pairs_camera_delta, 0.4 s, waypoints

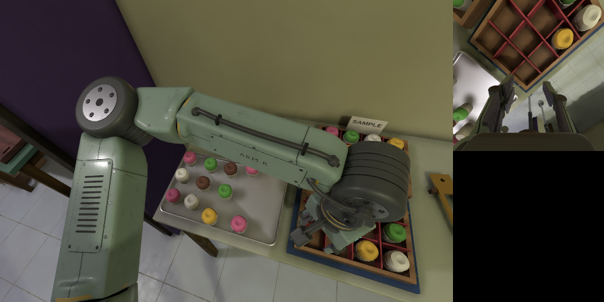R 192 169 446, 12 55 83, 45 71 -54, 54. Base. Camera 584, -12 -56 -82

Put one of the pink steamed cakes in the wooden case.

position x=-152 y=-17 z=+42 rotation rx=-0.1 ry=-0.3 rz=+0.3 | base forward=+0 left=+0 turn_left=+0.0
